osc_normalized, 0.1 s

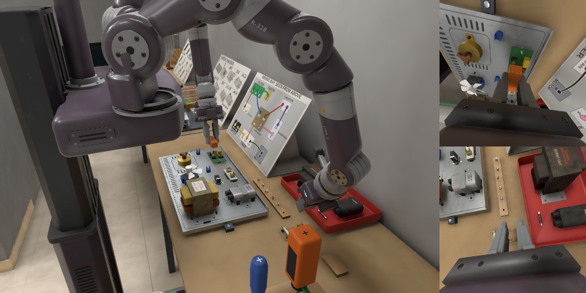R 430 -209 56, 1 57 -82, 100 -1 0, 21. L 307 219 78, -1 -35 -94, 100 -1 -1, 22. Base. Camera 15 -768 568, 28 85 -45, 95 -32 -3

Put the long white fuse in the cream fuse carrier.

[-0.095, -0.024, -0.035, 0.000, 0.000, 0.000, 0.48, 0.000, 0.000, 0.000, 0.000, 0.000, 0.000, 1.00, 0.000, 0.000, 0.000]
